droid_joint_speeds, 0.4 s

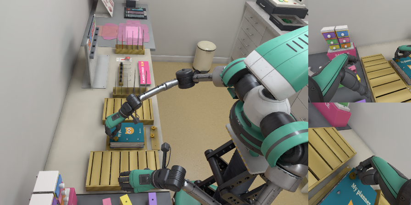R joints 57 41 -60 80 47 -54 25, 628 -209 38, 2 -1 -100, 98 20 2, 0, tips 19 57 117, 29 53 125, 6 44 120, -10 43 56, -22 42 51. L joints 31 24 -14 107 44 -77 37, 549 114 170, 0 -56 -83, -100 0 -1, 96, tips 15 12 123, 21 -106 124, 4 -106 125, -13 -107 122, -28 -104 102. Torso joints 301. Base. Camera 640 631 1001, -18 -73 -65, -98 16 9

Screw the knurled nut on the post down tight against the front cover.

[-0.01, 0.01, 0.00, 0.01, 0.09, 0.03, -0.11, 1.00, -0.003, -0.043, 0.022, 0.008, 0.025, 0.015, -0.001, 0.027, 0.008, 0.001, -0.004, 0.006, 0.001, -0.001, 0.006, 0.00, 0.00, 0.00, 0.00, 0.00, 0.00, 0.00, 0.00, 0.000, 0.000, 0.000, 0.000, 0.000, 0.000, 0.000, 0.000, 0.000, 0.000, 0.000, 0.000, 0.000, 0.000, 0.000, 0.000, 0.000, 0.000, 0.000]
